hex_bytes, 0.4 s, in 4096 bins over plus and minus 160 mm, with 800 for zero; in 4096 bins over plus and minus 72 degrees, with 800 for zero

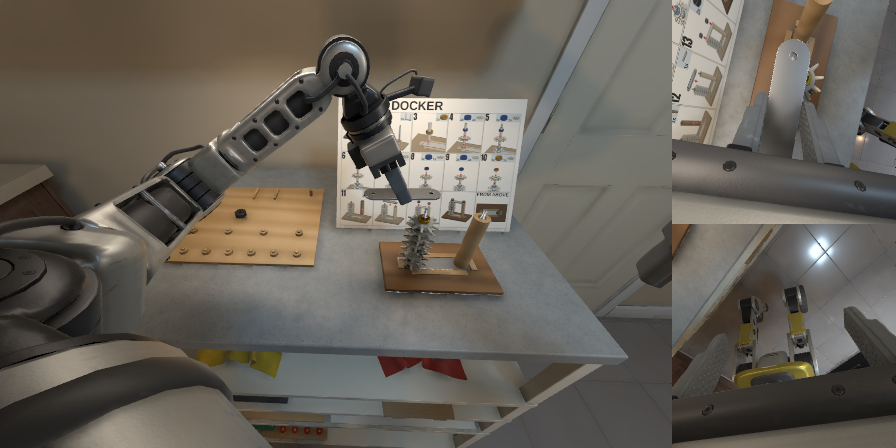R 259 124 74, 0 100 0, 82 0 -57, 110. L 111 231 367, 50 87 0, 0 0 -100, 31. Base. Head 35 40. Camera 413, 0 64 77, 100 0 0

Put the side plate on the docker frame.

800800800800800800000AF59D598E7ED807820CA9800800800800800
